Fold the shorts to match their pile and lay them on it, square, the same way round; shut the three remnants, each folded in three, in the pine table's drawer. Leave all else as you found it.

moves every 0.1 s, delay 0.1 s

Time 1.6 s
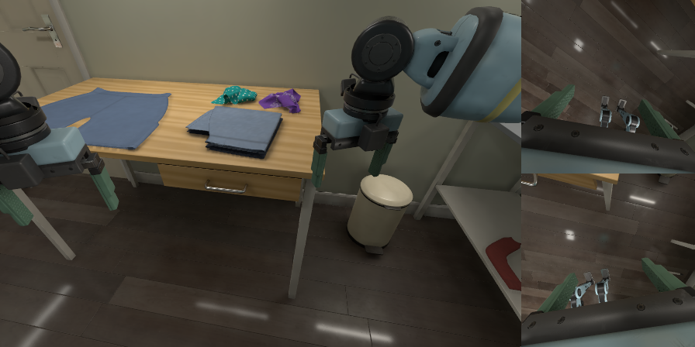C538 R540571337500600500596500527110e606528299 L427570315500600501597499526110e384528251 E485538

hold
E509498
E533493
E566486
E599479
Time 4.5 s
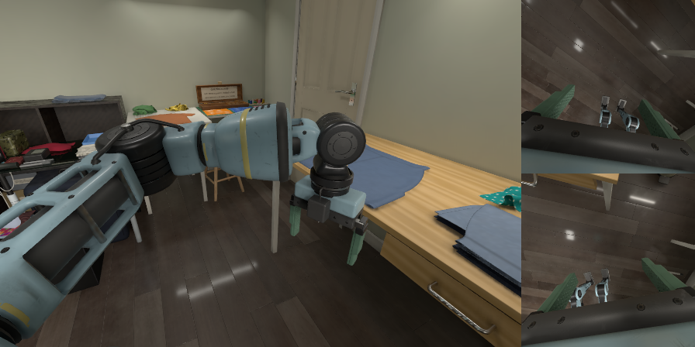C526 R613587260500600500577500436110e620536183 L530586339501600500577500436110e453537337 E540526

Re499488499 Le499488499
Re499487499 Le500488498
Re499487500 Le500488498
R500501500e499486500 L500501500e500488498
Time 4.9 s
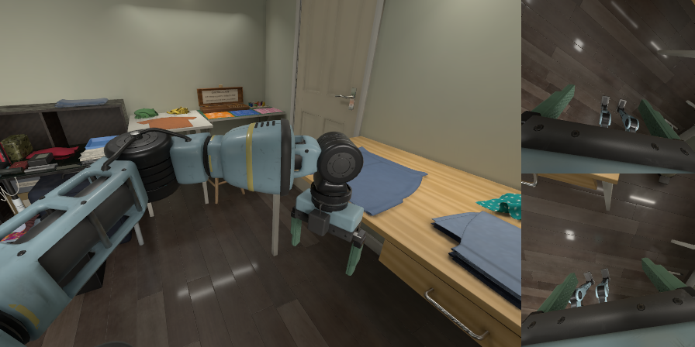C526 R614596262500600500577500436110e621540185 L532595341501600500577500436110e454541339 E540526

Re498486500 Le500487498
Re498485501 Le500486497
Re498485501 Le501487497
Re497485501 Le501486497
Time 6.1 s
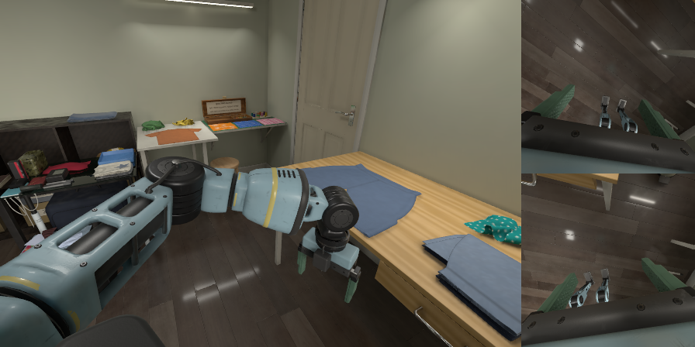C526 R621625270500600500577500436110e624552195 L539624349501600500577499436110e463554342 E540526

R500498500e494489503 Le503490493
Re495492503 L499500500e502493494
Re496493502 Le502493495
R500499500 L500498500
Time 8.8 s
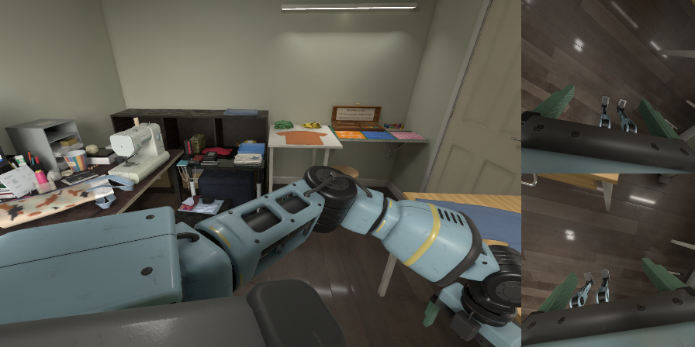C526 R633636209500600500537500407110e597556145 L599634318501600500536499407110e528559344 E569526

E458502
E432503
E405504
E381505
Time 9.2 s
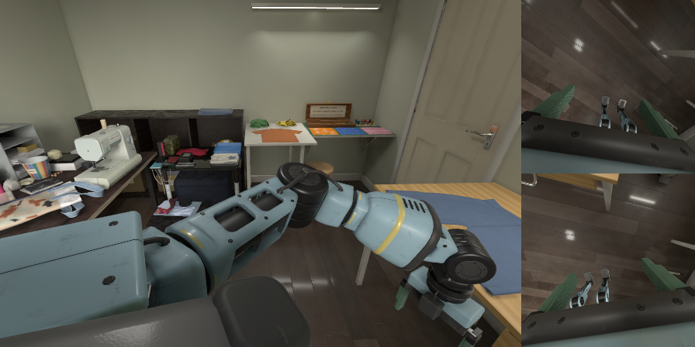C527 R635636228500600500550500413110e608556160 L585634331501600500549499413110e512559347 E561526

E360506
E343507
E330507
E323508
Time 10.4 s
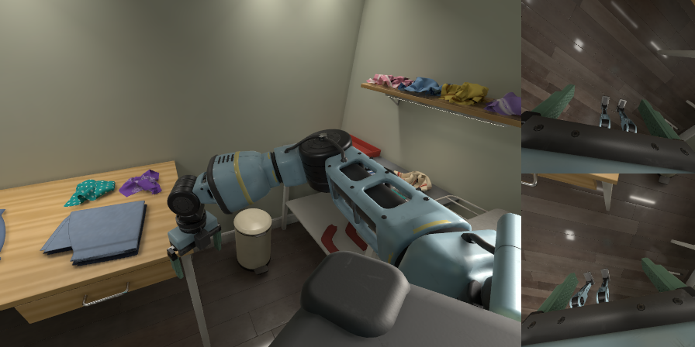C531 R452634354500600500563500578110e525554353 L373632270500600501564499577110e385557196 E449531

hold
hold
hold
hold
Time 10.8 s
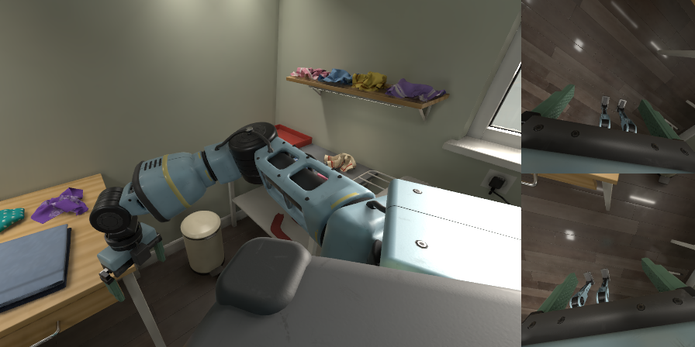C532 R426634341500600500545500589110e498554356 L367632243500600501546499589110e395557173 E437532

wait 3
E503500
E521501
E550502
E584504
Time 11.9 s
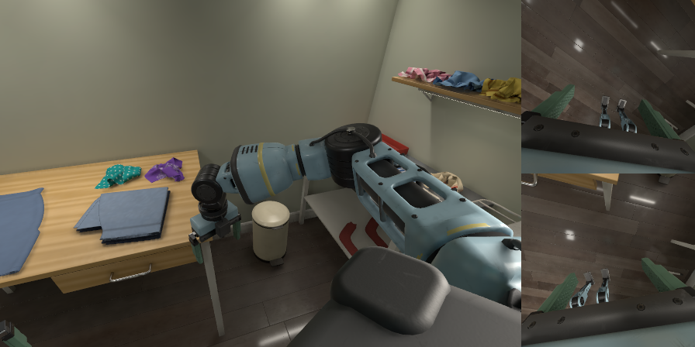C533 R482633362500600500579500561110e553553344 L386632299500600501579499561110e381556224 E463533

E623506
E594505
E558503
hold
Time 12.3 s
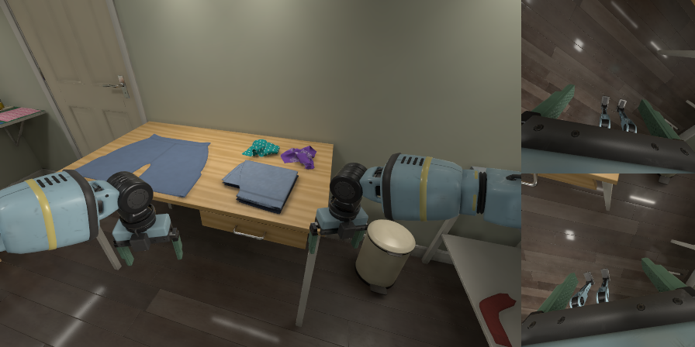C535 R554633352500600500599500511110e606553300 L440631348501600501600499510110e396556287 E494534

hold
hold
hold
hold
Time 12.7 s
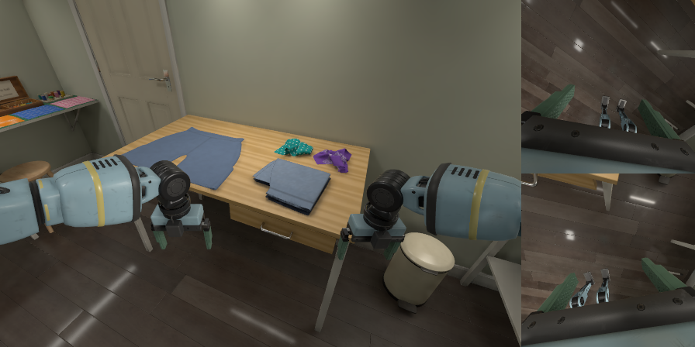C535 R566632346500600500600500501110e613553289 L452631354501600500600499500110e402556297 E500534

hold
E500501
E500516
E500545
E500578
E500602
E500608
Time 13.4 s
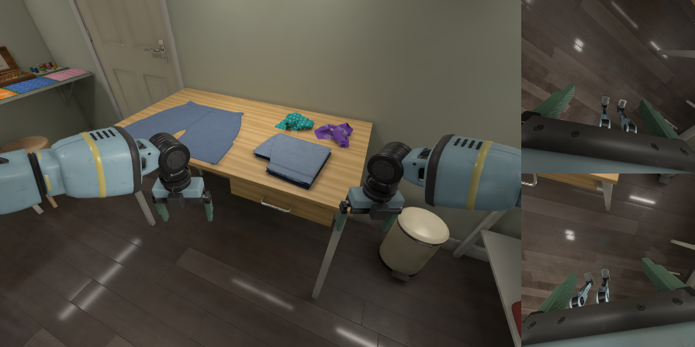C546 R567628347500600500600500500110e613549290 L452627355501600500600499500110e403552299 E500546

E500594
E500562
hold
hold
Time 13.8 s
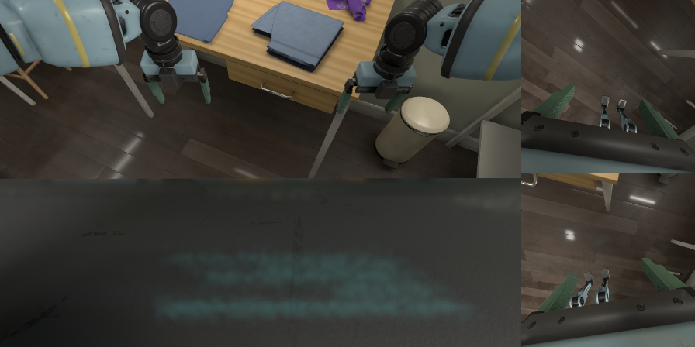C567 R567622352500600500600500500110e613542294 L453621360501600500600499499110e403545304 E500566

hold
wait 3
E499499
E487485
E467460
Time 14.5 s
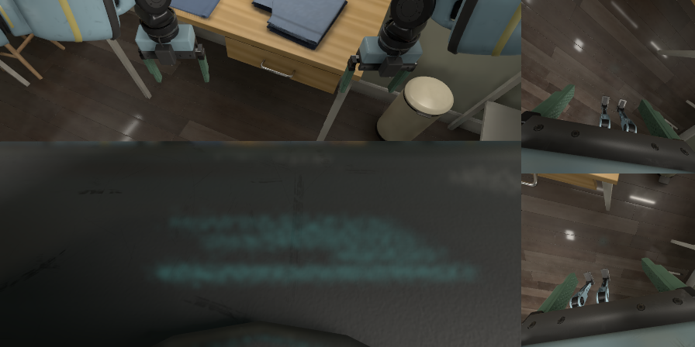C569 R567621352500600500600500500110e613542295 L453620361501600500600499499110e403545305 E500569

E449438
E445433
E459451
hold
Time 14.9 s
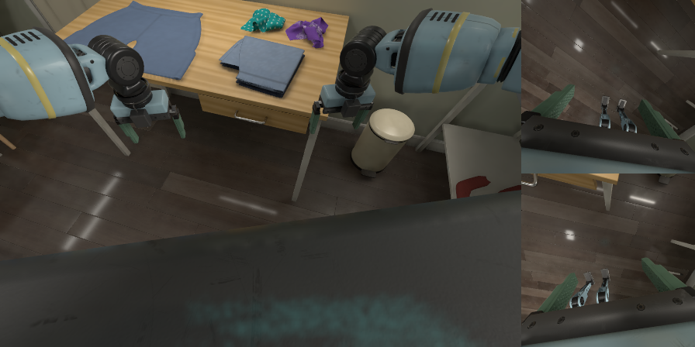C557 R546625359500600500599500517110e601545310 L432623348501600501599499516110e392548284 E490557

hold
hold
hold
hold
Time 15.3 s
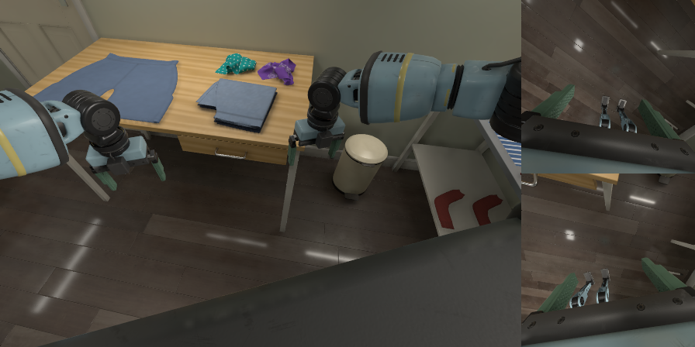C552 R536626361500600500597500525110e595547317 L423625341501600501597499524110e389550274 E486552

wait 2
R500499500 L500499500
R500498500 L500498500
Re502502501 Le497501501
Re504505502 Le495504501
Re505508503 Le493507501
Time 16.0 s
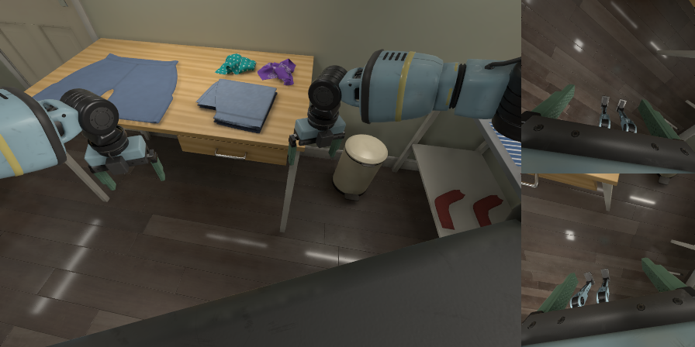C552 R536625360500600500597500525110e595546316 L423624340501600501597499524110e389548273 E486552

Re506507503 Le493506501
R500498500e506509503 Le493508502
Re506511503 Le492509502
Re506512503 Le493510501
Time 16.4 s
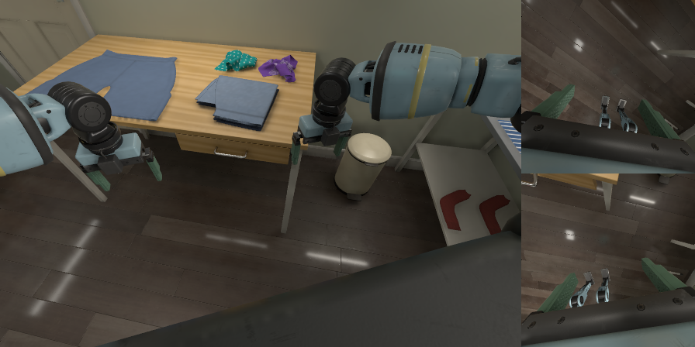C552 R537618355500600500597500525110e598543313 L424617335501600501597499524110e387545269 E486552

Re506513502 L500498501e493512501
Re505513502 Le494512501
Re504513502 Le494513501
Re504513502 Le495512501
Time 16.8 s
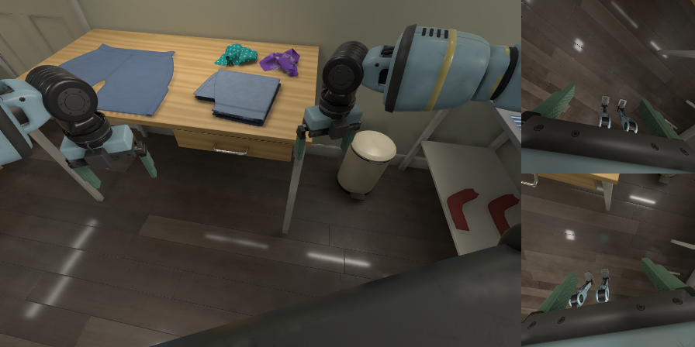C552 R538609351500600500597500525110e602539309 L425607331501600501597499524110e385541265 E486552

Re504515502 Le496514501
R500500500e503514501 L501499500e496512501
Re502513501 Le497512501
Re502512501 Le498511501
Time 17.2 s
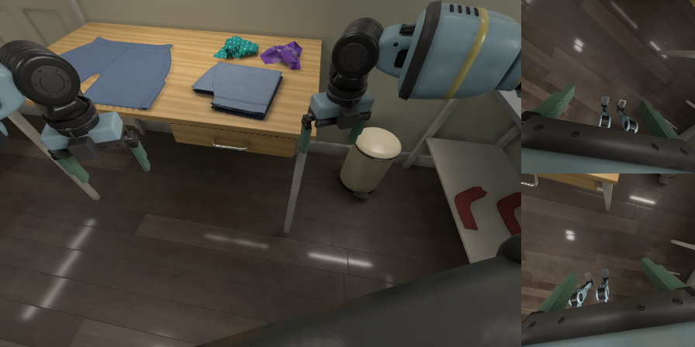C552 R539599347500600500597500525110e604535306 L427597327500600501597499524110e384536262 E486552

Re501510501 Le498509501
Re501512501 L500501500e498511501
Re501514501 Le498513501
Re501514501 Le499513501
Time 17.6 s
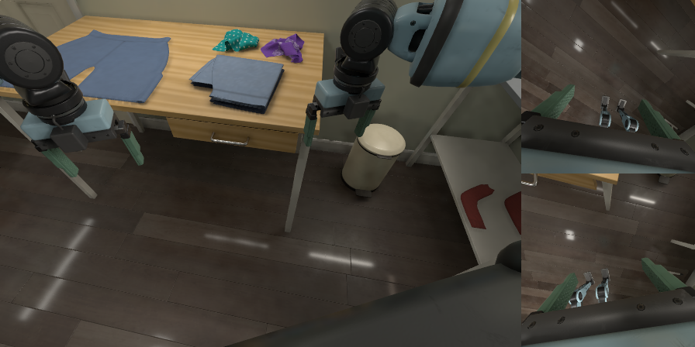C552 R540590345500600500597500525110e606531304 L427589325500600501597499524110e384532260 E486552

Re501513501 Le499512501
Re500511501 Le499510501
R500501500e500511501 L500501500e499510501
Re500512501 Le500511502
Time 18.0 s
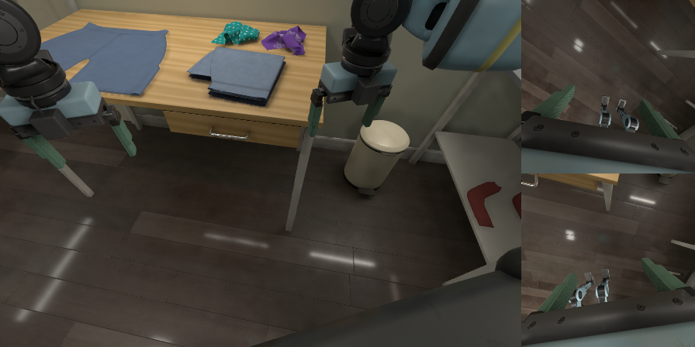C552 R540582343500600500597500525110e607528302 L428580322500600501597499524110e384529258 E486552

Re500512501 Le500511502
hold
R500500500e500507501 Le500507501
Re500506501 L500500500e500506501
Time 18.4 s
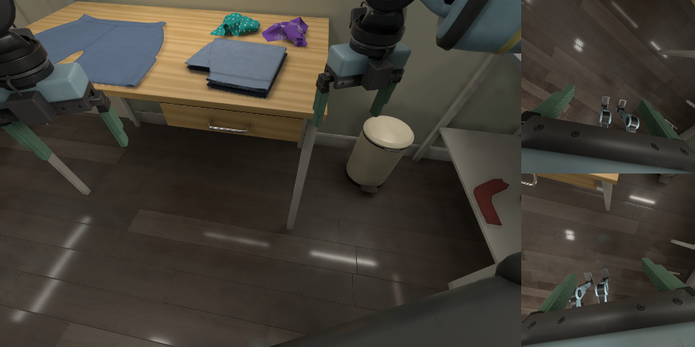C552 R541574341500600500597500525110e607526301 L428573321500600501597499524110e384526257 E486552

R500503499e500507501 L500504500e500506501
R500501500 Le500501500
hold
hold
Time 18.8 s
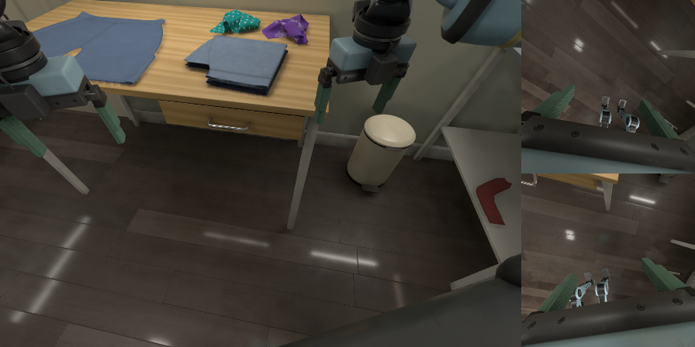C552 R541572340500600500597500525110e607525301 L428570320500600501597500524110e384525256 E486552

hold
L500501500
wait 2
B503500502
B511500508
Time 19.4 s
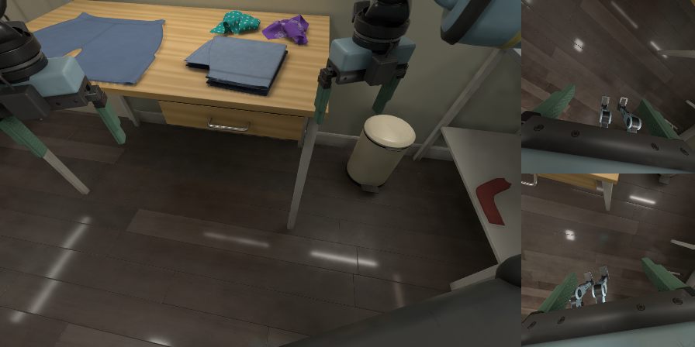C552 R541572340500600500597500525110e607525301 L428571320500600501597500524110e384525257 E486552

B522500516
B533500524
B543500531
B551500538
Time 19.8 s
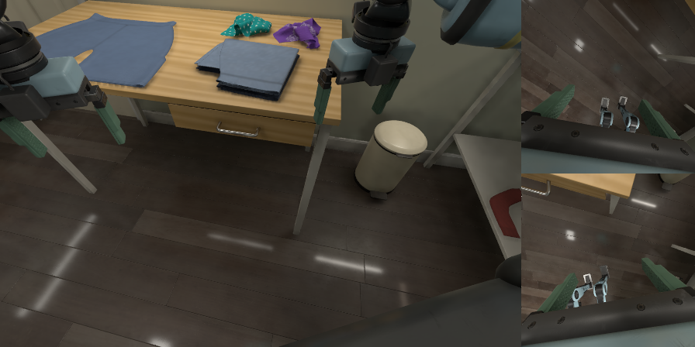C552 R541572340500600500597500525110e607525301 L428571320500600501597500524110e384525257 E486552

B557500543
B563501547
B566501548
B567501550
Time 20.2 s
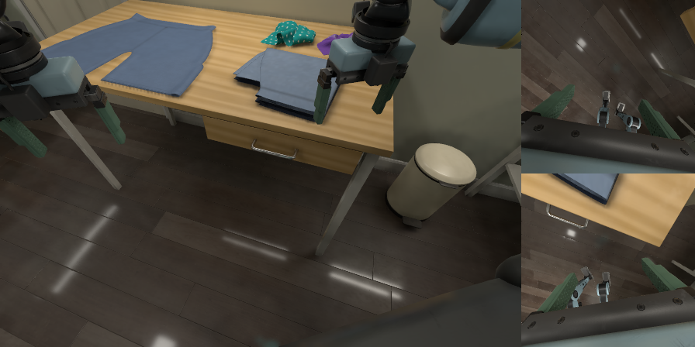C552 R541572340500600500597500525110e604525306 L428571320500600501597500524110e382525258 E486552

B567501550
B565502549
B561502545
B555501541
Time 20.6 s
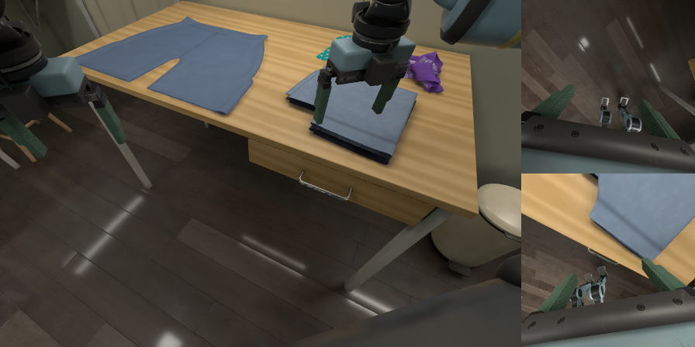C552 R541572340500600500597500525110e605525305 L428571320500600501597500524110e382525257 E486552

B548500536
B540500530
B530500522
B519500514
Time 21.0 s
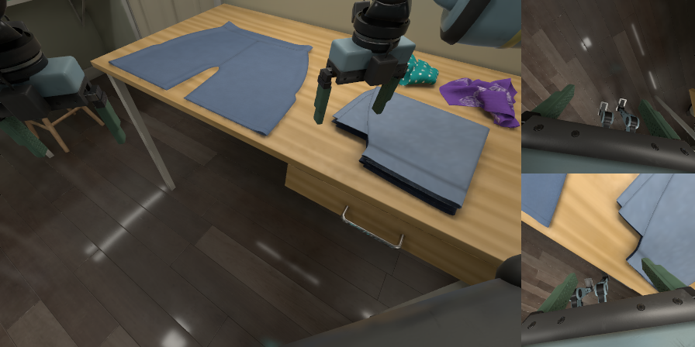C552 R541572340500600500597500525110e606525302 L428571320500600501597499524110e383525256 E486552

hold
hold
hold
hold
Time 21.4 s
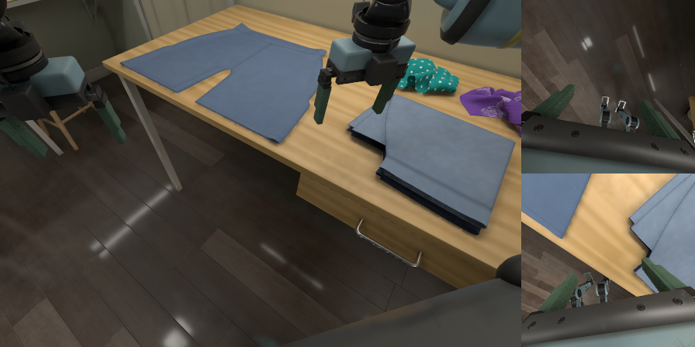C552 R541572340500600500597500525110e607525301 L428571320500600501597499524110e384525257 E486552

hold
hold
hold
hold
B505498500
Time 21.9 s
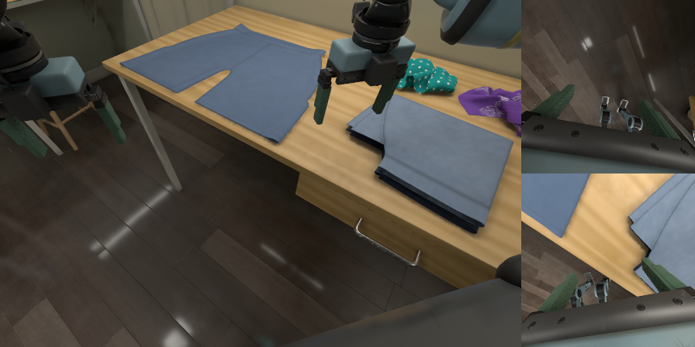C552 R541572340500600500597500525110e607525301 L428571320500600501597500524110e384525257 E486552

B514495500
B525492500
B536488500
B545485500
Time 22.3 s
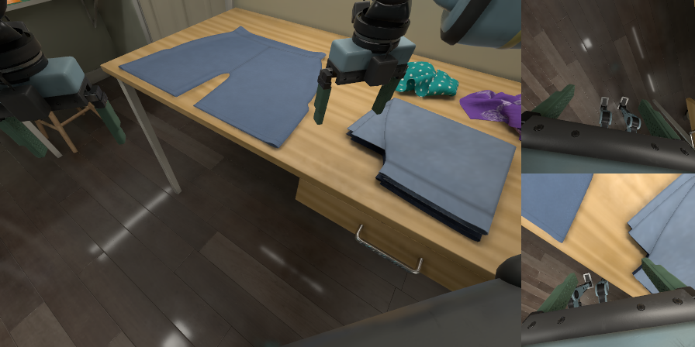C552 R541572340500600500597500525110e607525301 L428571320500600501597499524110e384525257 E486552

B553482500
B558480500
B562479501
B563479501
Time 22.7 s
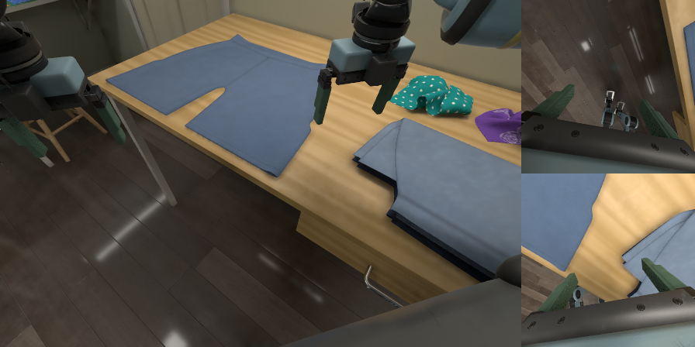C552 R541572340500600500597500525110e607525301 L428571320500600501597499524110e384525257 E486552

B563479500
B560480500
B556481500
B550483500
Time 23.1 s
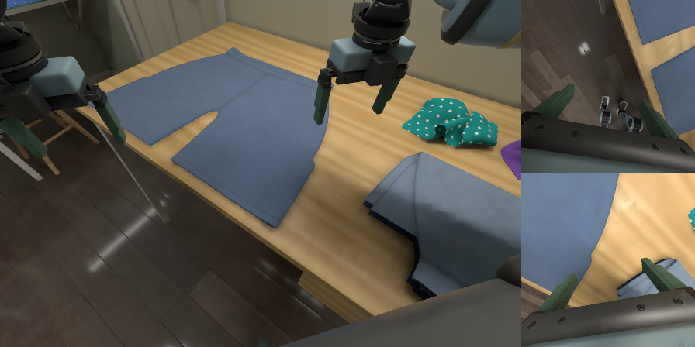C552 R541572340500600500597500525110e608525303 L428571320500600501597500524110e384525259 E486552

B542485500
B532489500
B522493500
B511496500
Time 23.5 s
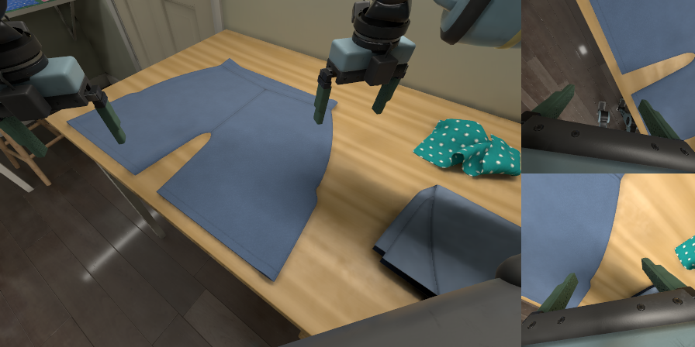C552 R541572340500600500597500525110e607525300 L428571320500600500597500524110e384525256 E486552

hold
hold
hold
hold
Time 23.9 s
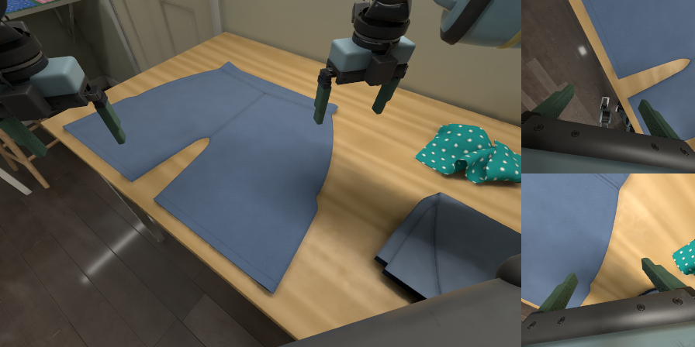C552 R541572340500600500597500525110e607525301 L428571320500600501597500524110e384525257 E486552

hold
hold
hold
R501503509500506500494 L519504490500505500494
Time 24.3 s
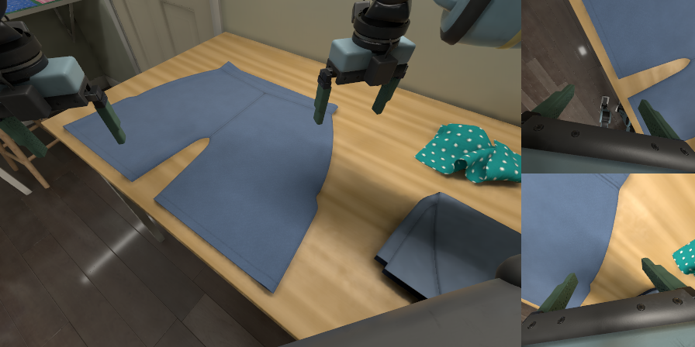C552 R541572340500600500597500525110e607525301 L428571320500600501597499524110e384525257 E486552

R502507518500512500488 L537507480500511500488
R503509521500514500500 L546509475500514500500
R502509521500514500494 L545509475500513500494
R502508522500514500500 L545509474499513500500e513499512
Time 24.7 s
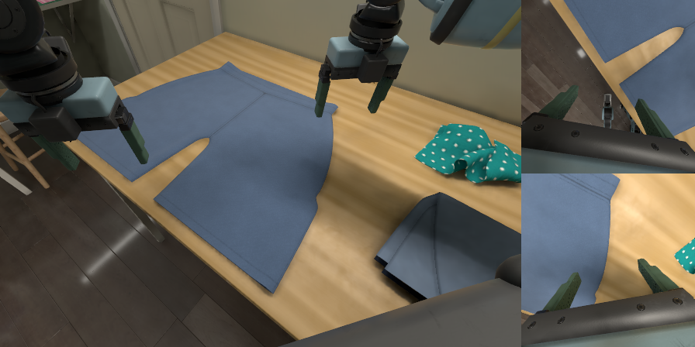C552 R542575348500600500600500506092e604527303 L445574310500600501600500507092e387526260 E486552

R502508522500514500493 L545509475499513500493e517496514
R503508521501515500500 L546509476500513500500
R503508521501515500494 L546509475500513500494
R502507521500514500500 L545508475500514500500
